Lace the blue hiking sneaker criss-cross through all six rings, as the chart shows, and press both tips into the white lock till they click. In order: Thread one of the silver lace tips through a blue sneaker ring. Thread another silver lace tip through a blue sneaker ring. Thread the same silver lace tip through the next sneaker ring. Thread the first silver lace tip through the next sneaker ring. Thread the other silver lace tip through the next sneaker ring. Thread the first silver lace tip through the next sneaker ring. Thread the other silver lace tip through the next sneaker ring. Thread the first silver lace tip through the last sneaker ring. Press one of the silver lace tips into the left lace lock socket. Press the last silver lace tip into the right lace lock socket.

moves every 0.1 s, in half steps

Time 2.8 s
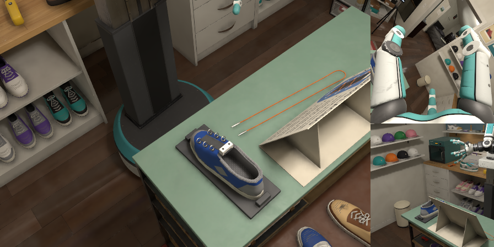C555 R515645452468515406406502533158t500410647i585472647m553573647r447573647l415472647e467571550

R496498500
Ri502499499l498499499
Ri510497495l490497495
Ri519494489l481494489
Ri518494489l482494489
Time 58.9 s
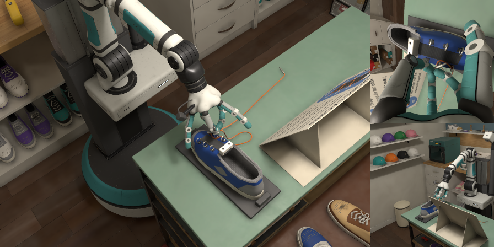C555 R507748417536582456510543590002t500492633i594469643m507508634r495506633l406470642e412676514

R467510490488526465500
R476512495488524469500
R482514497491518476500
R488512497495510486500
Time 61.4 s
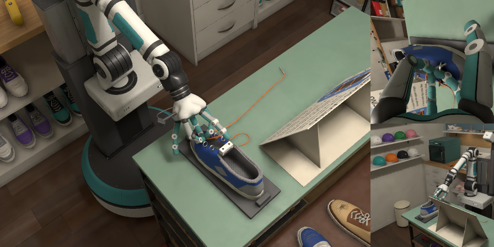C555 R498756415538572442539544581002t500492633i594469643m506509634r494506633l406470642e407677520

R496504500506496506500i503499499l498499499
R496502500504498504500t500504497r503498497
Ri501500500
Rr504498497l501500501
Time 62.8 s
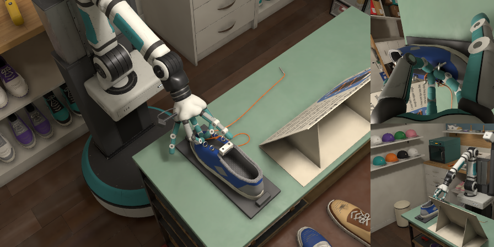C555 R497757415537575445536543583008t500488633i604466636m506510632r492508632l394465635e408677519

Ri509497493l491497493
Ri506498495r500502500
Ri504499497m503500501
Ri502499498
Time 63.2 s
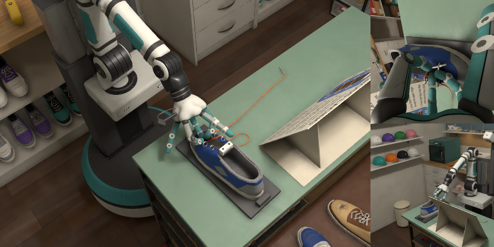C555 R497757415537575445536543583012t500486633i612464630m507512632r491511633l387463629e407677519

R496496500m503500501
R496492502m503500501
R494490502i502499498m503500501
R492486504m503499500
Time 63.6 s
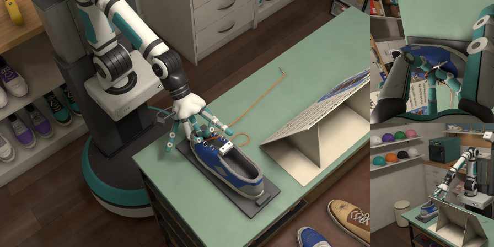C555 R497755415537575445536543583013t500486633i611464631m509512633r492512633l387463629e407677520

R490480507i503499497
R490478509i501500499m500499500
R494486506m498500500
Ri501500499
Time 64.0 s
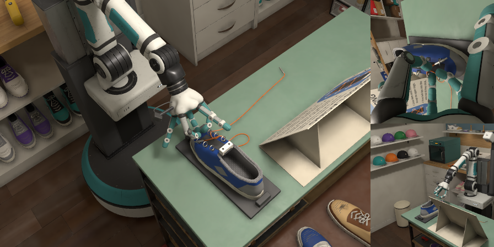C555 R495752417537575445537543583013t500486633i612464630m510511633r492512633l387463629e404678522

hold
hold
hold
R492502498508498496500
R484508499516498491500
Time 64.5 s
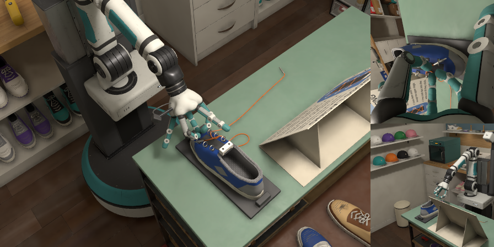C555 R494752417539576448537539585013t500486633i611464631m508512633r492512633l387463629e405678522

R478514499521498487500
R474518501527498483500
R476518499529498482500
R484518497523496487500
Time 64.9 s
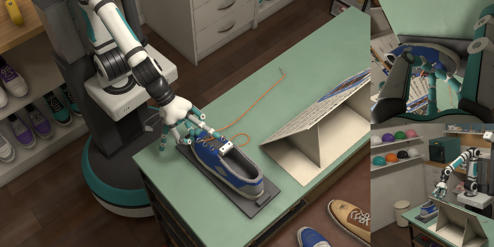C555 R490756417548579462539519590013t500486633i611464631m508512633r492512633l387463629e407677523

R492518496516498491500
R502516496508500496500
R506514496
R506510496
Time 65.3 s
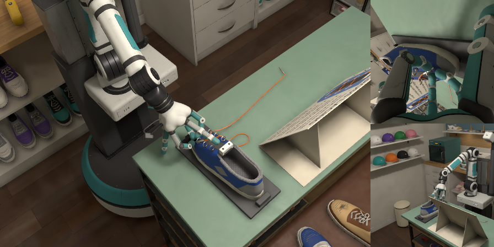C555 R491760417552580469539511592013t500486633i611464631m508512633r492512633l387463629e410677519

hold
hold
Rt500503500m498497500r502497500
Rt500505500m497496500r503496500
Rt500505500m497496500r503496500
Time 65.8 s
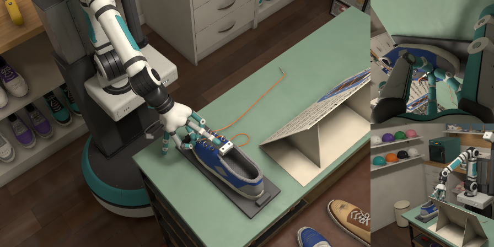C555 R491761416551580469538511592007t500489633i611464631m507509633r493509633l387463629e410677519

Rt500505500m496495500r503496500
Rt500505500m496495501r501499500
R498500498t500501499m498499498r502498498
Rt500502497i499500500m498498496r503496496l502501502
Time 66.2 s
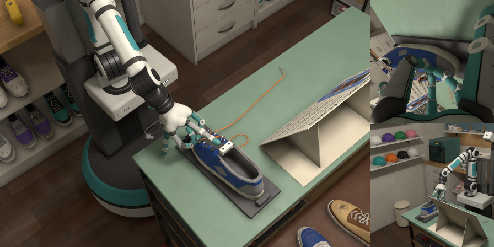C555 R491761416551580469538511592003t500492634i611464631m506506635r493509635l387463629e410677519

Rt500503496i496501503m497498495r504496495l505502505
Rt500504497i495502505m497497497r504495496l507502506
Ri496501503l507502506
Ri498501502l506502505
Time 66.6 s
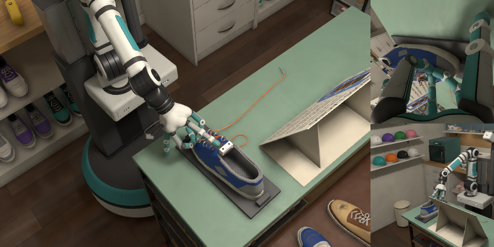C555 R491761416551580469538511592002t500493632i604466637m505505632r493509635l394466635e410677519

Rt500502499i498501502l505502504
Ri496501503l503501502
R498500500500498502500i498500501
R496500500498496504500r505495495l502500501
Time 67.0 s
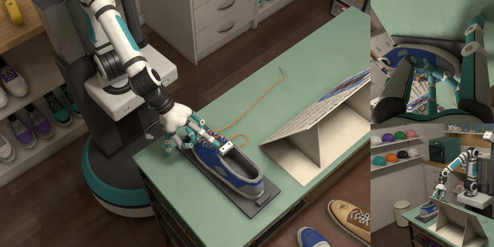C555 R491761416551580469537512592002t500492632i599467640m505505632r493509635l398467638e410677519

R492502500492494506500l504501502
R486502501487492511500
R484504501479492515500i504499497l504502503
R482504499473492513500l505502503
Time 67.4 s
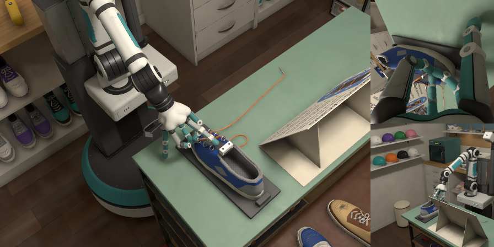C555 R488762416546581463531524592002t500492632i598468641m505505632r494509635l402468641e409677521

R484504497473492511500
R488504497478494507500r503494495l502500501
R492502498486498505500l501500500
hold
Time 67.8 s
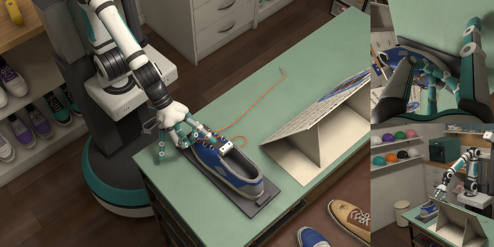C555 R486763416543577452525541588002t500492632i598468641m505505632r493509635l406469643e406678524

hold
hold
R496500500
R492500500
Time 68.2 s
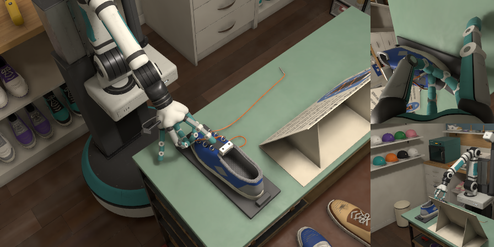C555 R485763416543577452525541588002t500492632i598468641m505505632r493509635l406469643e406678524

R486500499500498504500
R482502497500496508500
R480502497499494512500
R478500499501494514500
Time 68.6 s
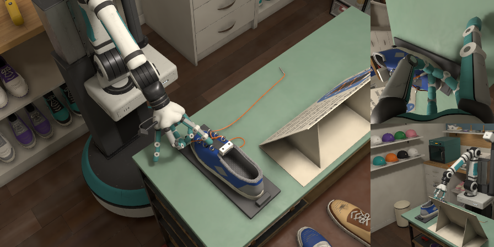C555 R481763416539579453519543588002t500492632i598468641m505505632r493509635l406469643e406678525

R474500497507498514500
R470500492513500513500
R461502488521502517500
R453502484527502521500
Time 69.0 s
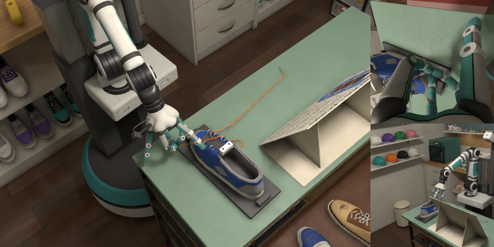C555 R474764414529589464515533593001t500492632i598468641m505505632r493509635l406469643e408677523

R453502484529502521500r505495495
R455504486529504521500
R451510489527510517500
R446518493523518515500
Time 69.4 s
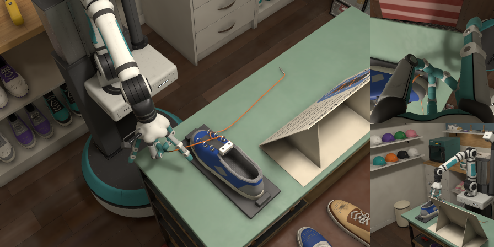C555 R463766412515597482517515597001t500492632i598468641m505505632r493509635l406469643e413676513

R442526497521524513500
R442530499519528511500
R448532497517528511500
R460530496514528509500
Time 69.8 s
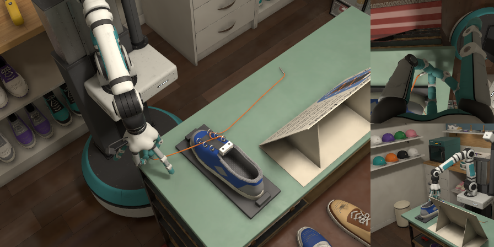C555 R451773412504600494536504593001t500492632i598468641m505505632r493509635l406469643e416677507

R490524493512530507500
R515518487508532506500
R527516487504528504500
R527514489502522504500
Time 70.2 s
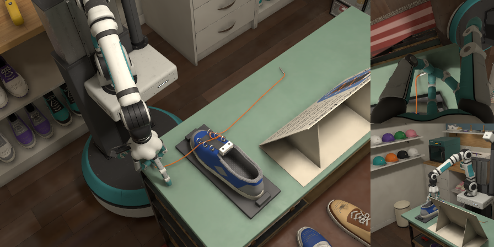C555 R453777410500600499554500584001t500492632i598468641m505505632r493509635l406469643e419678499

R518510493502514502500
R506508498
hold
hold
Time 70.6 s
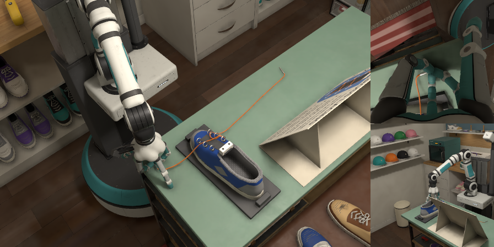C555 R455778409500600499559501580001t500492632i598468641m505505632r493509635l406469642e420678497

R500506500502500502500
hold
hold
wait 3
Rt500502499r505495495
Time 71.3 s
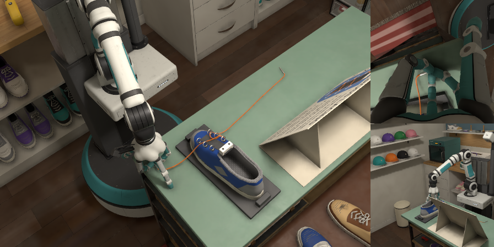C555 R455778409500600498560501580001t500492632i598468641m505505632r493509635l406469642e420678497

Rt500501499i502499499m499499499r503498497
Rt500500499i501500500m500501500r499500500
Rt500499500
Rt500499500m500501500r499501500
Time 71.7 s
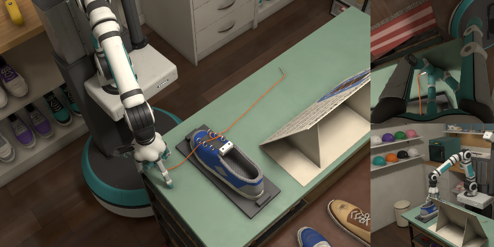C555 R455778409500600498560501580003t500492632i598468642m506505633r492509635l406469642e420678497

Rt500498500m501501500
Rt500498500i502499499m501502500r499502500l499500499
Rt500495500i504499497m503505500r498504499l496499498
Rt500493500i507498495m504507500r497505499l494498496
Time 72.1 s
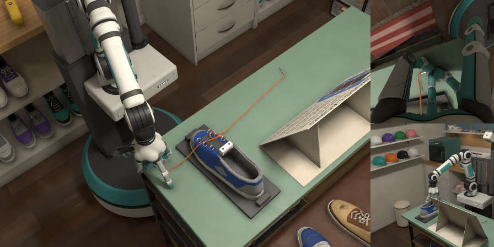C555 R455778409500600498560501580010t500488632i599468641m507508632r490512634l403469641e420678497

Ri508497494r499503498l487496492
Ri509497493m502504500l487496491
Ri507498494l485495488
Rl493498493
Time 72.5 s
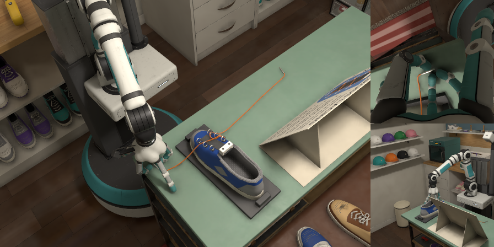C555 R456779408499600500560501580018t500483632i608465634m510513632r490514632l388464630e420678496

R500490502i504499497l497499497
R502480502
R514470501496496496500l500500501
R530462500492490492500i503499497
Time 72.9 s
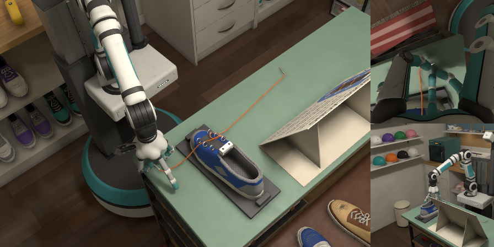C555 R458774409501600498558501582018t500483632i611464631m510513632r490514632l386463628e420678498

R538462502489488491500
R536472502490490493500
R522484501494494494500
R508492502
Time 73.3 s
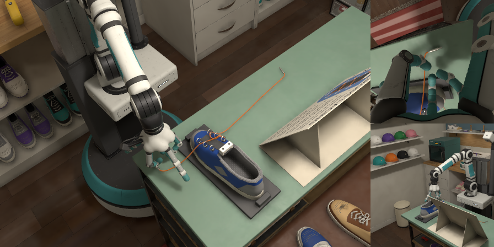C555 R465769409506600492553504585018t500483632i612464629m510513632r490514632l389464631e419677501

R500498500
hold
Rl498499498
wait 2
R496504498502502502500
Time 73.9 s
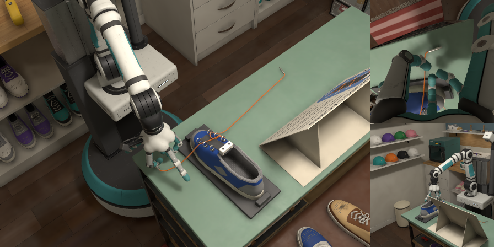C555 R465769409506599492553503585018t500483632i613464629m510513632r490514632l387463629e419677502

R490512493504504504500
R481524485508504506500
R475534479510506507500
R479536481508506508500
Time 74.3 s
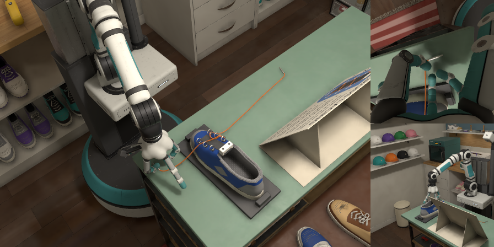C555 R461774406502600498555501583018t500483632i613464629m510513632r490514632l387463629e421678495

R487528489504504506500
R494518498
R496512502
R498506502
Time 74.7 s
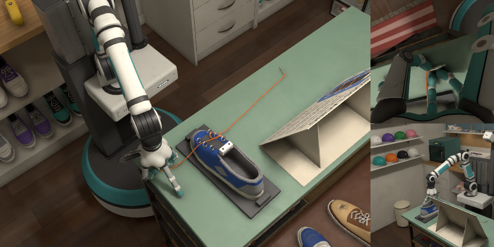C555 R460779404499600500557501582018t500483632i613464629m510513632r490514632l387463629e423679491

R498502500
hold
Rt500503500m498498500r502497500
Rt500504500m497497500r503496500
Rt500504500m497497500
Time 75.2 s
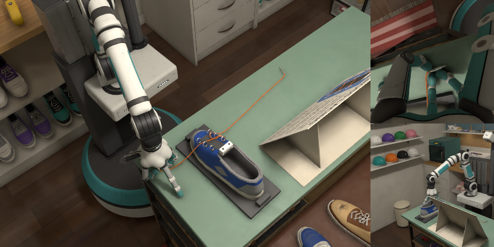C555 R460780404499600500557501582013t500486632i613464629m509512632r491512632l387463629e423679491

Rt500504500m497496500r503496500
Rt500504500m497496500r503496500
Rt500499500m497496500
Rm497496500r503496500
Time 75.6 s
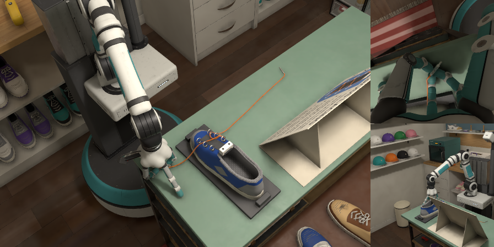C555 R460780404499600500557501582006t500489632i613464629m507509633r493508633l387463629e423679491

Rt500498500m499500500r504496501
Rr505496502
Rr505495500
Rm499501499r505496500
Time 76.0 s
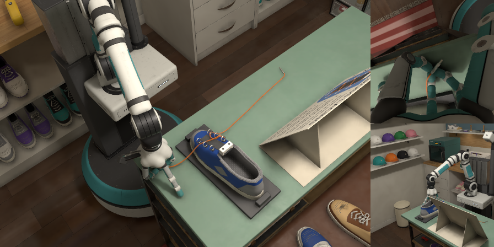C555 R460779404499600500557501582004t500487632i613464629m508508634r496503634l387463629e423679491

Rm497499498r502500499
Rt500503498i497501502m496497497r502500498l502501502
Ri494502505m496496497l505502505
Rt500503498i494502505l507503506
